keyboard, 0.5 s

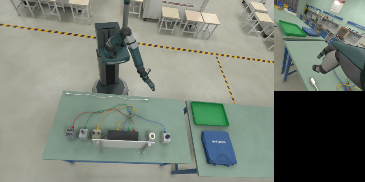R 333 1250 781, 37 93 -5, 48 -24 -84, 17, tips 15 24 124, 15 69 125, 6 43 74. Base. Camera 2248, 12 85 51, 99 -14 0

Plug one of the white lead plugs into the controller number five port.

> a51 f58 s25 i12 e19 l13 x1
